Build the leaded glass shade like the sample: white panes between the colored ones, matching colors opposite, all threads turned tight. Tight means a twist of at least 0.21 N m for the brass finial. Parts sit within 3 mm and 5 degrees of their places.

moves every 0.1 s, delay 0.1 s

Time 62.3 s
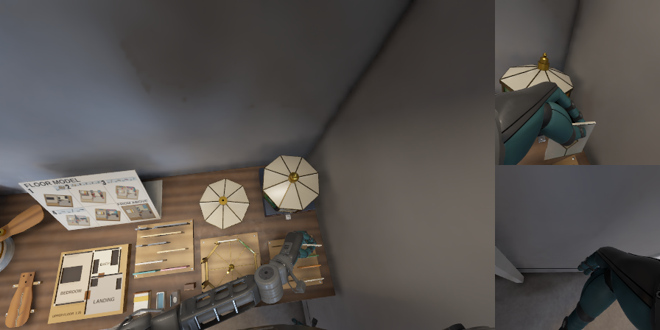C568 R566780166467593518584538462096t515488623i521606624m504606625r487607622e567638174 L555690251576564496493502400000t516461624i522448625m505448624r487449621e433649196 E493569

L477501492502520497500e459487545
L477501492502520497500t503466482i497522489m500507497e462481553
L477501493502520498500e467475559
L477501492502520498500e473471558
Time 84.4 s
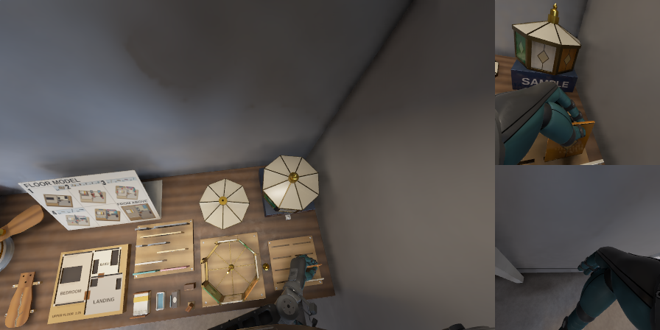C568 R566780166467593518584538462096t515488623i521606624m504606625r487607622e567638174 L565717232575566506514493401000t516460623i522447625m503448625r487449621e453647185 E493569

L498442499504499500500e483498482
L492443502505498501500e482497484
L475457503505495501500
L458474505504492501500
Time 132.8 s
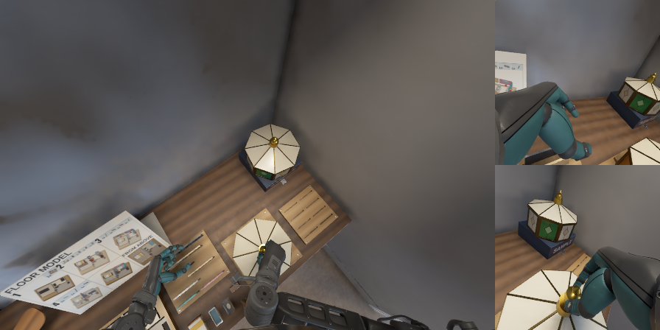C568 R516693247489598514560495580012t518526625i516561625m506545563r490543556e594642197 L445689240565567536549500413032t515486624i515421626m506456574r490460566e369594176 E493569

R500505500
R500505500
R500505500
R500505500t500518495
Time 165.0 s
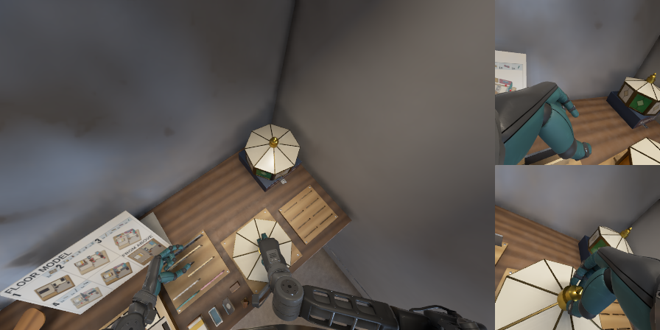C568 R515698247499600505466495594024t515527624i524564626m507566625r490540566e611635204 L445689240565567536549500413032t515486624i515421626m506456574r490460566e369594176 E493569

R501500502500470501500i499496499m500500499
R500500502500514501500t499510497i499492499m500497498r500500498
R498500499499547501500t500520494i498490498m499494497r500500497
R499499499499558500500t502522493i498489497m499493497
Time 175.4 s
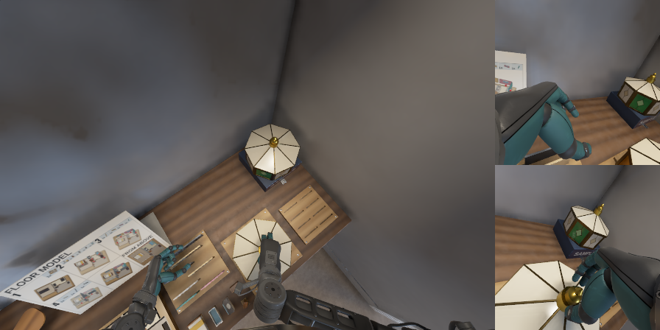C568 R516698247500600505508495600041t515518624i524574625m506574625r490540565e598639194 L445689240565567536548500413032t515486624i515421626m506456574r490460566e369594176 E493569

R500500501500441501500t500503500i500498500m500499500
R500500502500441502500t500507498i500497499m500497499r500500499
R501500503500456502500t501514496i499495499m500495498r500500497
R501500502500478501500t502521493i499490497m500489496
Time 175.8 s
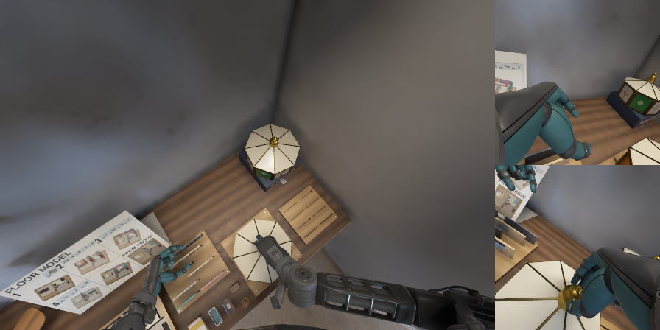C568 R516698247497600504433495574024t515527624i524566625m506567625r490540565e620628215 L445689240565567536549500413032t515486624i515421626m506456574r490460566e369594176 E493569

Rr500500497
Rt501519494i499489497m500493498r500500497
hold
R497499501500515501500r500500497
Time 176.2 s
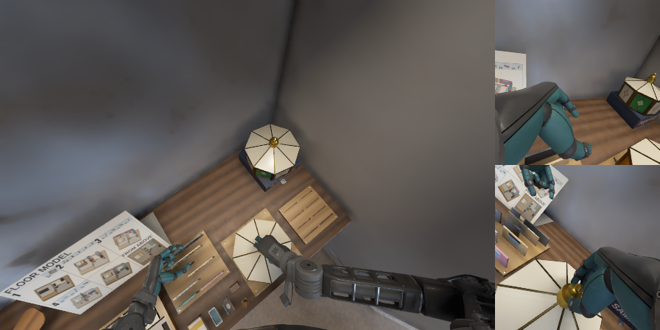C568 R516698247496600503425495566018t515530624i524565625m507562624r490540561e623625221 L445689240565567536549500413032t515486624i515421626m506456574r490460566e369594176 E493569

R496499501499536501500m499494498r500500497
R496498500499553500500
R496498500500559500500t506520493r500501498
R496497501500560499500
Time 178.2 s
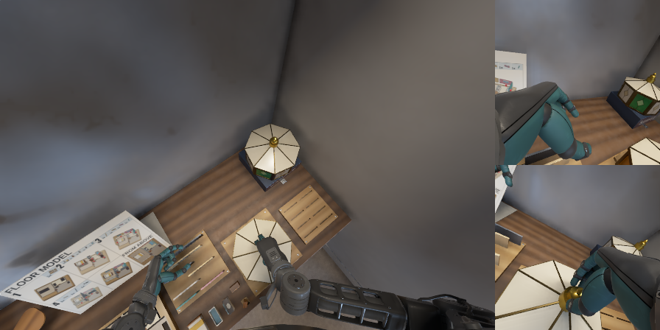C568 R514698247497600504448495585023t516527625i524565626m506565626r490540566e616632210 L445689240565567536549500413032t515486624i515421626m506456574r490460566e369594176 E493569

R501500502500514501500t500517495i499493498m500496497r500500497
R498500499498547500500t500525492i498491497m499493496
R498499500499558500500t502523493
R499498501500560499500t505521493i499491497m499490496r500500497
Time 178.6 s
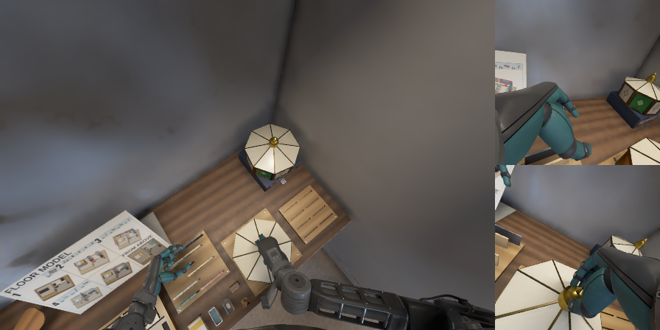C568 R515698247497600504467495594019t514529624i523562625m506564625r491540563e616632210 L445689240565567536549500413032t515486624i515421626m506456574r490460566e369594176 E493569

R499498501500560499500
R499498501499560499500r500500497e428519461
R499498501499560499500t504520494i498491497m500491497r500500497
R498498501499561499500t501509498i499496499m500496499r500500499
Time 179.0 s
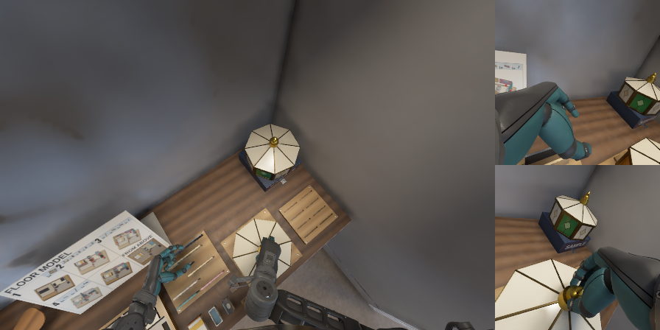C568 R515698247501600504547496588019t515529624i524562625m506564624r491540560e592641191 L445689240565567536549500413032t515486624i515421626m506456574r490460566e369594176 E493569

R498498500499560499500t499500500i500501500m500501500r500500502e424502483
R498498500500532499500t500498500i500502500m500502500
R500499499500487499500t501496500i500504500m500503499
R502500499501454500500t501489500i500511500m500508499r500500502
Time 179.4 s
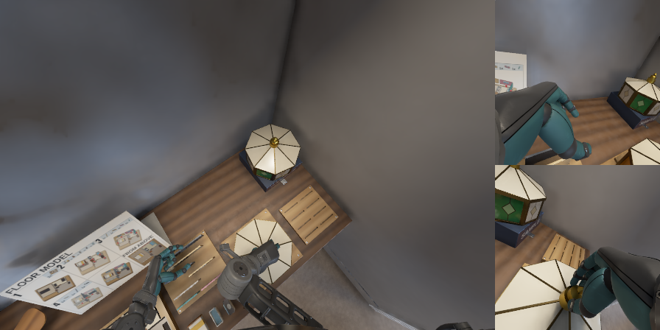C568 R515698247503600502587496549023t514528624i524565625m506568626r491540561e566643183 L445689240565567536549500413032t515486624i515421626m506456574r490460566e369594176 E493569

R502500500501443501500i500512500m500510499r500500503e572496522
R500500501501442501500i499509500m500507500r500500503
R500500500501441501500t500501500i499499500m501500501r500500503
R500500500501441501500t500513500i500488500m501489501
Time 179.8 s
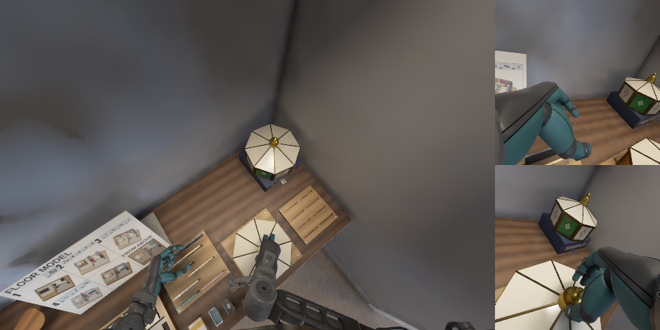C568 R515698247501600505527495596043t515518624i524576625m506577625r491540564e591641191 L445689240565567536548500413032t515486624i515421626m506456574r490460566e369594176 E493569

R500500501501442501500
R500501502500442501500t500507500m500491500
R500501502500442501500t501505499i499499500m500499499
R501500503500470501500t500512496i499498498m499497497r500500497
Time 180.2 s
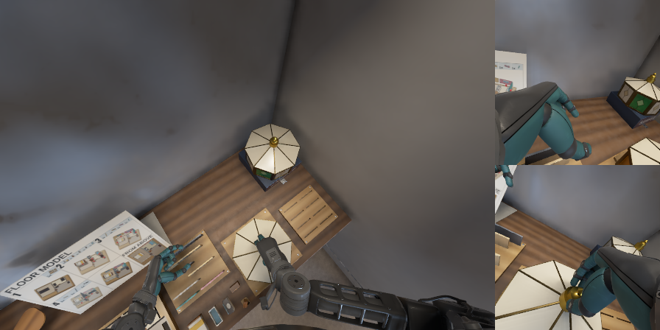C568 R514698247497600504448495585023t516527625i524564625m507566626r490540566e615632210 L445689240565567536549500413032t515486624i515421626m506456574r490460566e369594176 E493569

R501499503500514501500t501520493i499494497m499494496
R497499500499547501500
R497498502500559500500t502519494i499491498m500493498r500500497
R498498503500561500500
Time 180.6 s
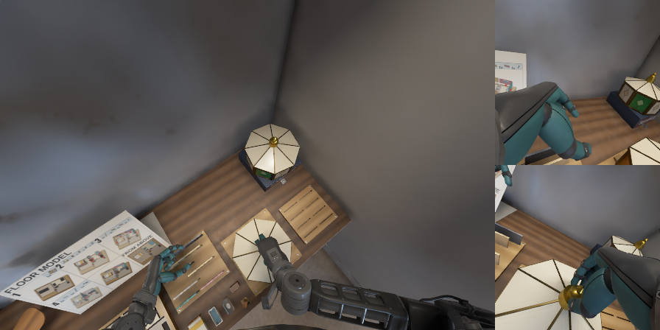C568 R515698247497600504467495594019t513530623i524564624m506565623r491540563e616631210 L445689240565567536549500413032t515486624i515421626m506456575r490460566e369594176 E493569

R499498502500561500500t507519494r500500497
R499498502500561499500t509519494i498493498r500500497
R498498502499561499500t509518495e423514469
R498497502499561499500t505508498i499496499m500497499r500500499
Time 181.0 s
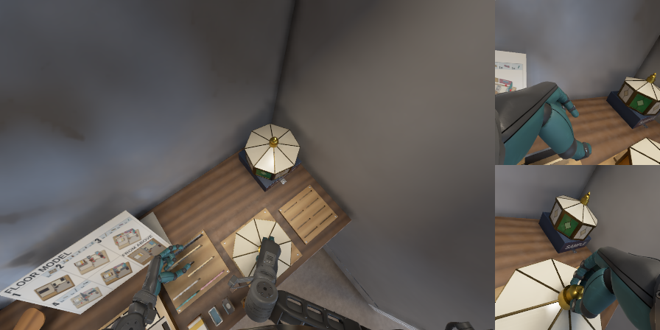C568 R515698247501600504546496589018t510531623i524564625m506565624r491540559e591641190 L445689240565567536549500413032t515486624i515421626m506456574r490460566e369594176 E493569

R499498502499561499500t502499500i501500500m500499500r500500502
R498498501500542499500t503497500i500502500m500502500
R499499499500513499500t502496500i500504500m500504500
R501499498500490499500t502489500i500510500m500509499r500500502
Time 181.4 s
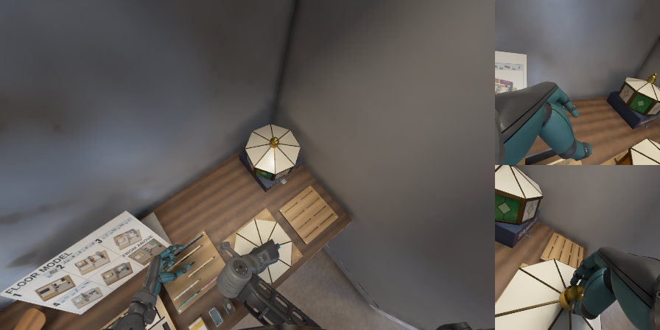C568 R515698247503600502591496542023t510528623i525565625m506568625r491540560e564642182 L445689240565567536549500413032t515486624i515421626m506456575r490460566e369594176 E493569

R500499499500482500500t503490501i499512500m500510500r500500503e523502506
R500500501500481500500t503493501i499507501m500506501r500500504
R501500500500481500500m500501501
R501500500501471500500t502499500r500500502
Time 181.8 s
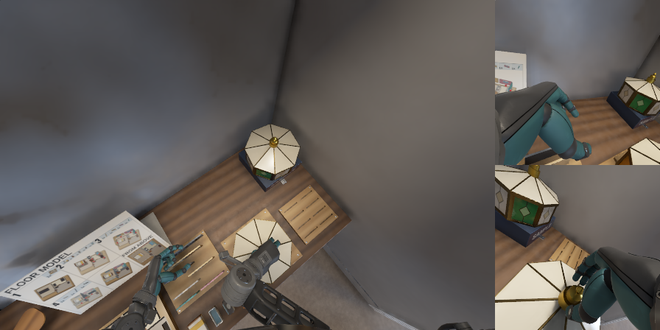C568 R515698247503600503578496562043t513518624i524576625m506577625r491540564e571643184 L445689240565567536549500413032t515486624i515421626m506456574r490460566e369594176 E493569

R500500500501456501500t501500500r500500502
R501501501501445501500e570491529
R501500501501442501500t500501500i500498500m500499500
R501500501501441501500t500512500i500487500m500488500
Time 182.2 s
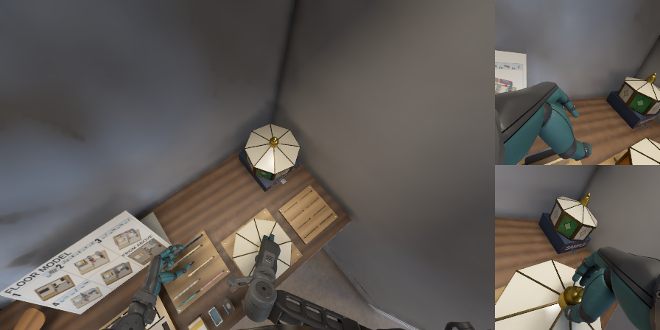C568 R515698247501600505527495596043t515518624i524576626m506576625r490540566e591641190 L445689240565567536549500413032t515486624i515421626m506456574r490460566e369594176 E493569

R500500500500441501500
R500500501500441501500t500511500i500493499m500489500
R500500502500442502500t500499500i500497499m500498500
R501500503501456502500t500505499i500496499m500498499r500500499
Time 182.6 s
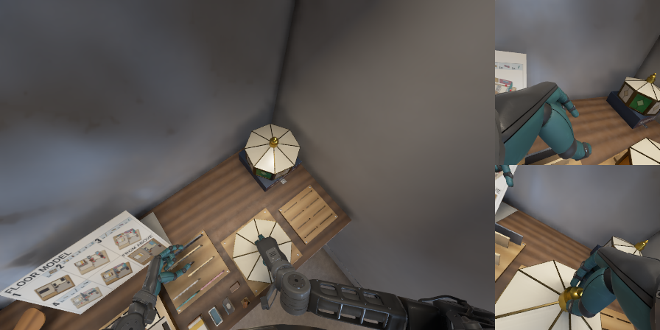C568 R515698247497600504448495585023t516527625i524564625m506565626r490540566e616632210 L445689240565567536549500413032t515486624i515421626m506456574r490460566e369594176 E493569

R501500503500478501500t500514496i499492498m500495497r500500497
Rt501522493i498490497m500492496
Rr500500497
Rt501521493i499489497m499491497r500500497
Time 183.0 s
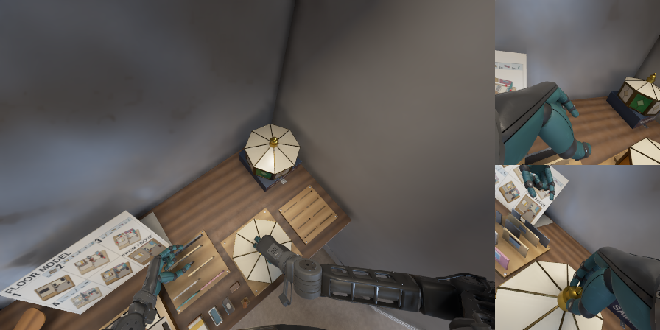C568 R515698247496600503425495566019t516528624i523562625m506563624r491540564e623625222 L445689240565567536549500413032t515486624i515421626m506456574r490460566e369594176 E493569

R498499501500514501500
R499499501500536500500r500500497
R499499500500553500500r500500497
R499498501500560499500t505520494m500493497
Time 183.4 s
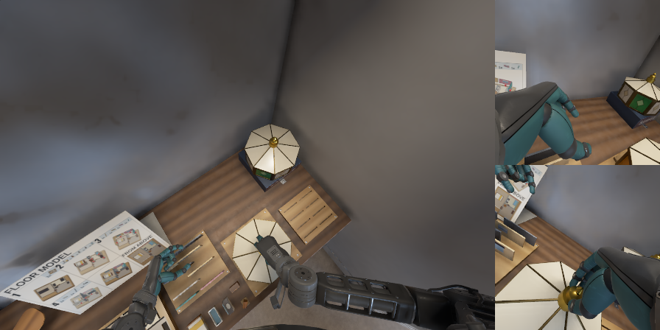C568 R515698247496600504448495585018t511528624i525560625m505562625r491540560e620628216 L445689240565567536549500413032t515486624i515421626m506456574r490460566e369594176 E493569

R500498501500552499500t510518495i497493497r500501497
R499500500500483501500t513516496
Rt515516496
R503499501t517517496r499501499
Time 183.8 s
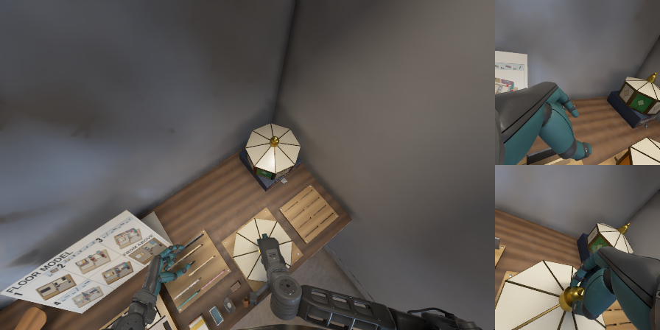C568 R515698247497600504467495594018t510529624i524561625m505562624r490541557e609635202 L445689240565567536549500413032t515486624i515421626m506456574r490460566e369594177 E493569

R495500498t507517495i498489497m500497499
hold
hold
R499500500500500500500
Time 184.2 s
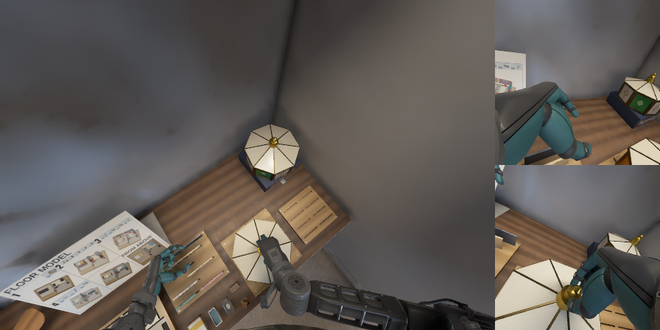C568 R516698247497600504462495592018t514528624i523562626m505560624r490542556e615632208 L445689240565567536549500413032t515486624i515421626m506456575r490460566e369594176 E493569

hold
hold
hold
R500500500500500500500
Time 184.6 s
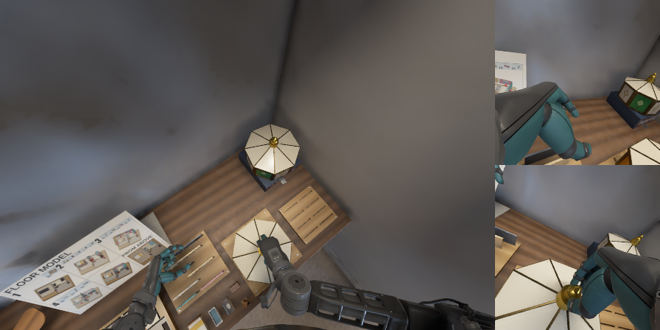C568 R516698247497600504462495592018t515528624i524562626m505560624r490542556e615632208 L445689240565567536549500413032t515486624i515421626m506456575r490460566e369594176 E493569

hold
Ri498488495m500498499r500501499
hold
Rt506515496i498489496r500501500
Rt503507499i499495499m500499500
Rt500499500i500500501m500501500r500499501
Rt500497500i500502500m500503500
Rt500496500i500504500m500505500
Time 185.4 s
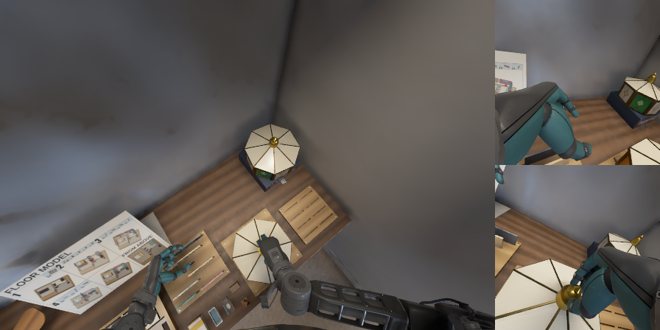C568 R516698247497600504462495592020t514527624i524564626m505561624r490543556e616632208 L445689240565567536549500413032t515486624i515421626m506456575r490460566e369594176 E493569

Rt501494500i500509500m500508501r500499503
Ri500508500m500507501r500499505
Rt500498500i500504500m501505501r500499505
Rm501503500r500499506
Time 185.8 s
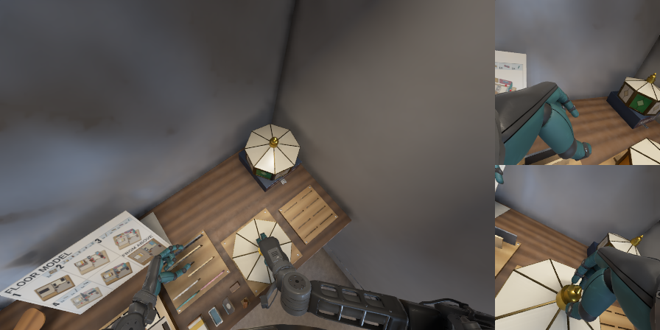C568 R516698247497600504462495592034t515521624i524572626m506569625r490541560e616632208 L445689240565567536549500413032t515486624i515421626m506456575r490460566e369594176 E493569

R498499500500497500500t500497500i500503499m501506500
R497499499501491500500r500499504
R497499499501491499500i500503500
hold
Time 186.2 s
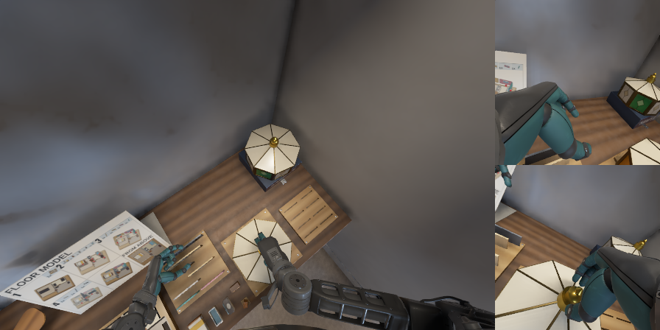C568 R515698247497600505455494589041t515519624i524575625m507575625r490540565e616631209 L445689240565567536549500413032t515486624i515421626m506456575r490460566e369594176 E493569

hold
hold
Rt500503500i500497500m500498500
Rt500513500i500487500m500489500
Rm500489500
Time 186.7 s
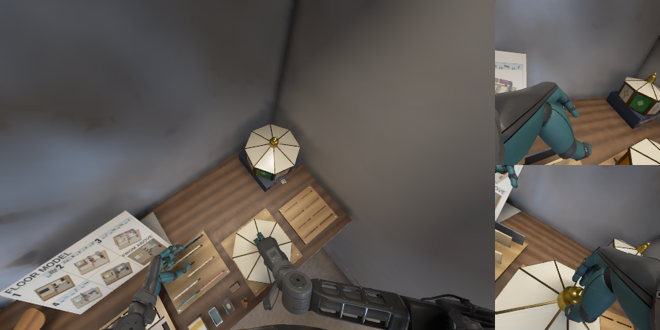C568 R515698247497600505454495588039t515520624i524574626m507575625r490540566e617631210 L445689240565567536549500413032t515486624i515421626m506456575r490460566e369594176 E493569

Rt500511500i500487500m500488500
Rt500498500m500495500
Rt501503499i499497499m499500500
Rt502516495i498493497m499496497r500501498
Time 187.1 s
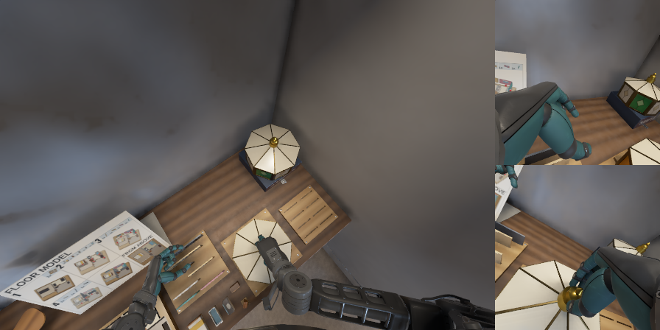C568 R515698247497600505454495588023t515525625i524562626m507564626r490540566e617631210 L445689240565567536549500413032t515486624i515421626m506456575r490460566e369594176 E493569

Rt503529490i498489495m499491495r501500497
Rt502524492i498490496m500491496
R500499501500504501500i498489496r500500497
R501499501500509501500t503524492i498487496m500491497r500500497
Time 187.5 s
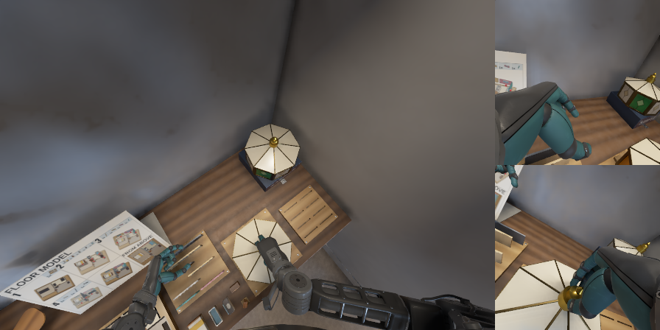C568 R515698247497600505454495589019t514528624i524562625m506563624r490540563e617631210 L445689240565567536549500413032t515486624i515421626m506456575r490460566e369594176 E493569

R501499501500513500500t504527491i498486495m500489496r500500497
R501499501500514499500r500500497
R500499501500515500500t505529489i497485494m499487494r500501497
R501499501500515500500t507530488i497485494
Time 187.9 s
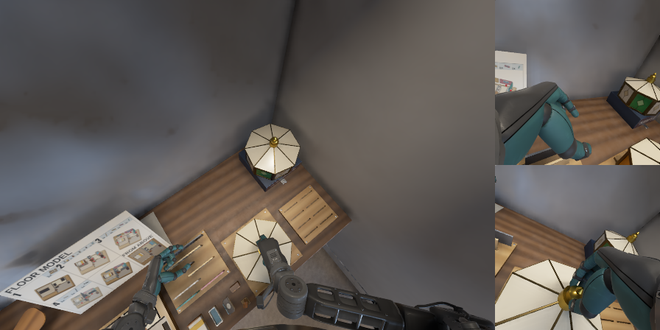C568 R515698247498600504470495595019t512529624i524562625m507564625r490540559e613633206 L445689240565567536549500413032t515486624i515421626m506456575r490460566e369594176 E493569

R501499501500514500500r500501498
R501499501500514499500t510530489m499486494r500501498
R501499502500512499500
R502499502500509499500
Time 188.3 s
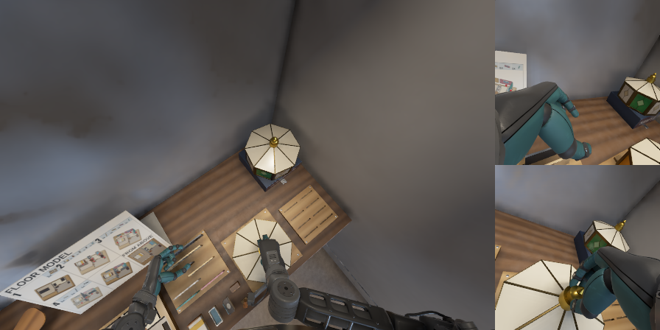C568 R515698246498600504489495599018t510529624i525560625m506564625r490542557e608636201 L445689240565567536549500413032t515486624i515421626m506456575r490460566e369594176 E493569

R502499501501506500500t511530488i497487495m499485493r500501499
R502499501501505500500
R502498501500505500500
R502498501500505499500t512529488m499484493
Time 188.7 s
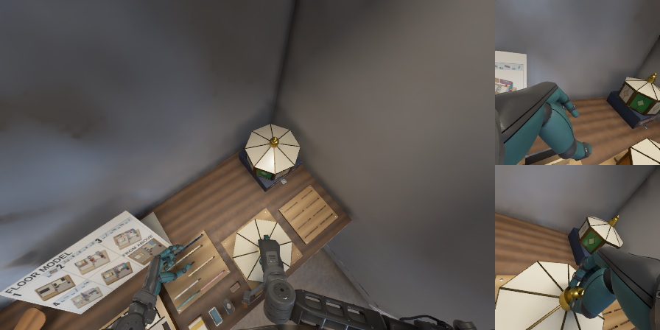C568 R515698247499600505497495600017t511530624i525560625m506565625r490543556e605637198 L445689240565567536549500413032t515486624i515421626m506456575r490460566e369594176 E493569

R502498501500506499500
R503498501500506500500
R503498501500506500500
R503498501500505500500t512529488
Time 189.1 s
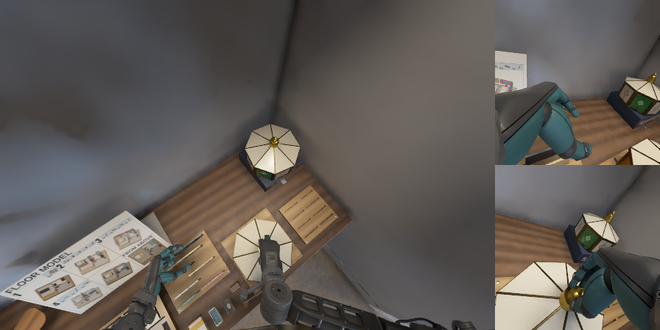C568 R515698246499600505504495600017t512530624i525559624m506565625r490543556e603638197 L445689240565567536549500413032t515486624i515421626m506456575r490460566e369594176 E493569

R501500500500500500500
R501500500500498500500
hold
hold
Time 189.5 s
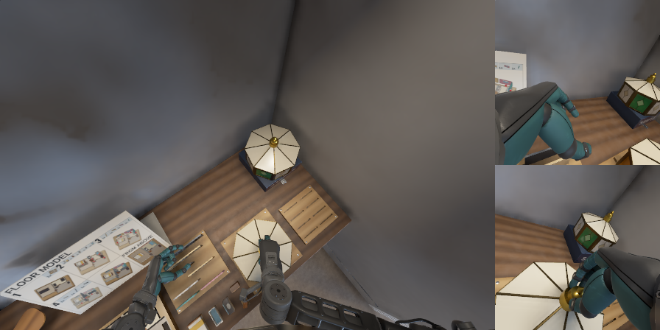C568 R515698246499600505504495600016t513530624i525559624m506565625r490543556e603638196 L445689240565567536549500413032t515486624i515421626m506456575r490460566e369594176 E493569

Rt512529488m499483492
Rt511525491i497489496m499486494
Rt505511498i499496499m500494498
Rt498499500i500501500m501501500
Rt497497500i500503500m501503500
Rt498496499i500505500m500505500
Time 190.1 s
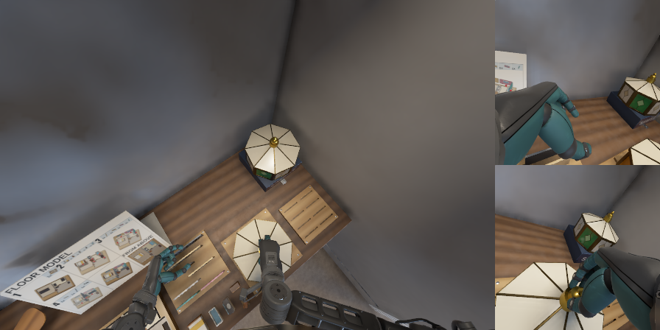C568 R515698247499600505504495600018t515529624i525559625m506565625r490543556e603638196 L445689240565567536549500413032t515486624i515421626m506456575r490460566e369594176 E493569

Rt500494500i500509500m500506500r500499504
Ri500510500m500503500r500498506
R500500500t501498500i499506500r500498508
R500499500t501497500i499505500m500502500
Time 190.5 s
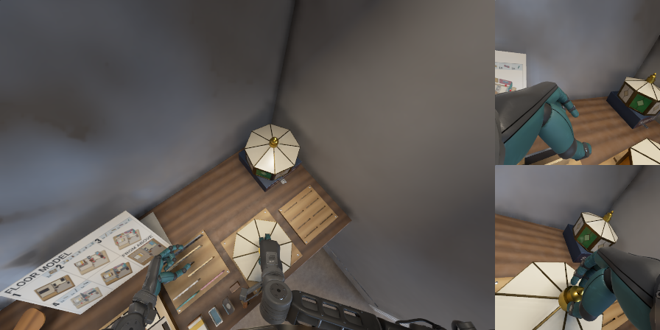C568 R515698247499600505504495600031t514523624i525568625m506571625r490542559e603638196 L445689240565567536549500413032t515486624i515421626m506456575r490460566e369594176 E493569

R500490500t501491500i499509500m500509500r500500504
R500479500m500509500
R505470501500500502500r500500502
R513468503500500505500
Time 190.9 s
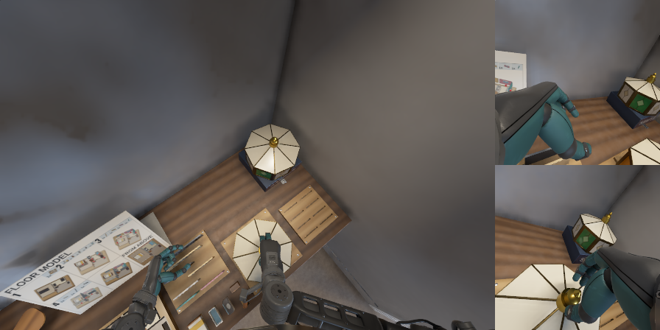C568 R515694247499600505504495600047t515516624i524578625m506578625r490541565e603638196 L445689240565567536549500413032t515486624i515421626m506456575r490460566e369594176 E493569

R526478507500500510500
R537493510500500515500
R544503512500500517500
R545505513500500518500
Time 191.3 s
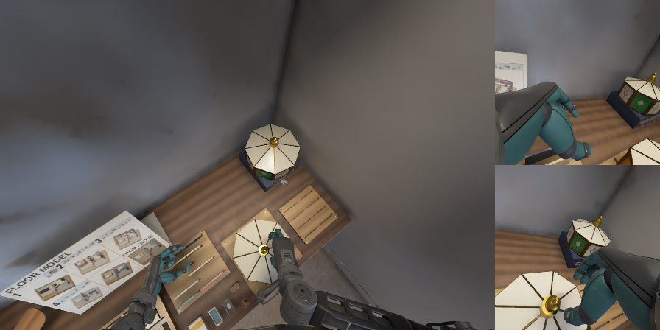C568 R524686249486599505505496600051t515514624i523580625m506580625r490540566e618628198 L445689240565567536548500413032t515486624i515421626m506456575r490460566e369594176 E493569

R544505513500501518500
R544505512500501518500
R544506512500500518500
R543506512500500518500
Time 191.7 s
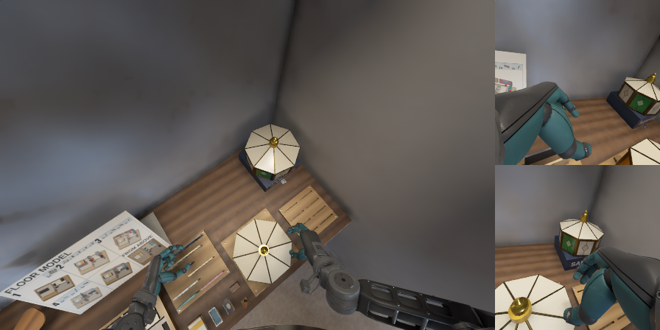C568 R541687254462592505506498600051t515514624i523580625m506580625r490540566e638605209 L445689240565567536548500413032t515486624i515421626m506456575r490460566e369594176 E493569

R536505510499500515500
R526504506499500512500
R514502504
R506501501500501503500
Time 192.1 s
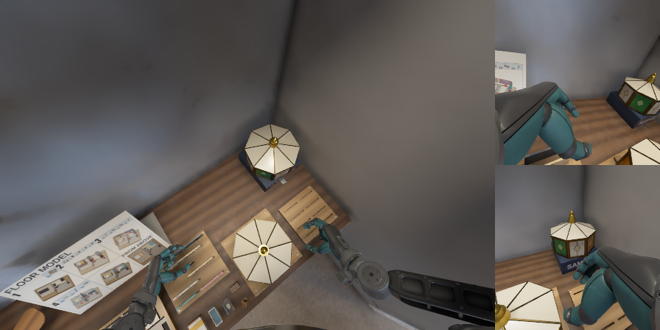C568 R555689258443582503505500600051t515514624i523580625m506580625r490540566e644588217 L445689240565567536548500413032t515486624i515421626m506456575r490460566e369594176 E493569

hold
hold
hold
hold
